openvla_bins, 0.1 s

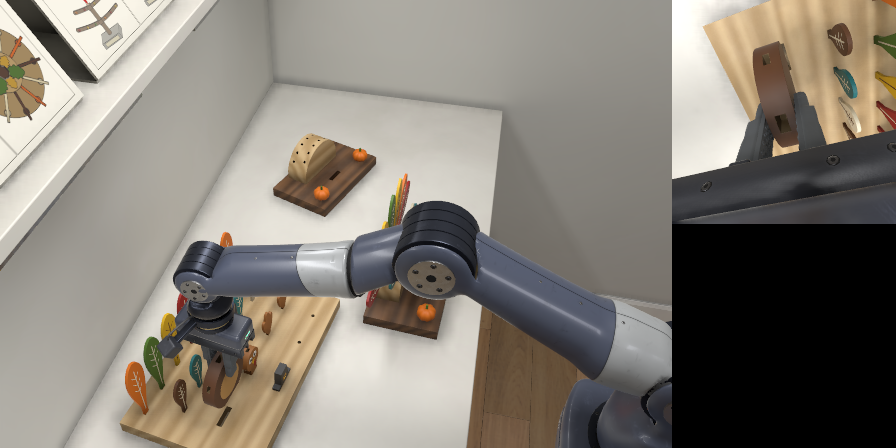R -185 229 1130, 0 73 69, -93 -25 27, 22. Base. Camera 1096, 0 -74 -68

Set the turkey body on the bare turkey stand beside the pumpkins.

140 116 130 128 130 130 0 128 128 128
